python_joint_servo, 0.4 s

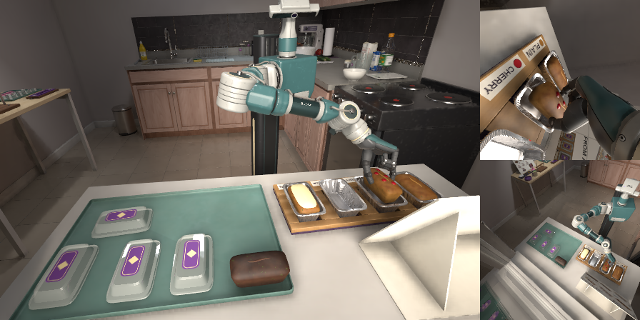R joints 100 45 -110 111 53 -39 9, 589 -58 93, 49 -20 -85, 38 92 1, 33, tips 16 14 124, 16 79 125, 6 45 63, -10 42 56, -22 42 50. Torso joints 596. Base. Camera 922 -718 516, -77 42 -49, 50 87 -4
arm.servo_j([1.747, 0.779, -1.924, 1.938, 0.931, -0.682, 0.159])
arm.gripper.move(0.033)
arm.move_thumb(0.016, 0.014, 0.124)
arm.move_index(0.016, 0.079, 0.125)
arm.move_middle(0.006, 0.045, 0.063)
arm.move_ring(-0.010, 0.042, 0.056)
arm.move_little(-0.022, 0.042, 0.050)
torso.move(0.596)
base.move(0.000, 0.000, 0.000)

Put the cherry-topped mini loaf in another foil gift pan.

arm.servo_j([1.692, 0.776, -1.922, 1.926, 0.863, -0.669, 0.186])
arm.gripper.move(0.018)
arm.move_thumb(0.016, 0.022, 0.123)
arm.move_index(0.016, 0.071, 0.124)
arm.move_ring(-0.010, 0.042, 0.057)
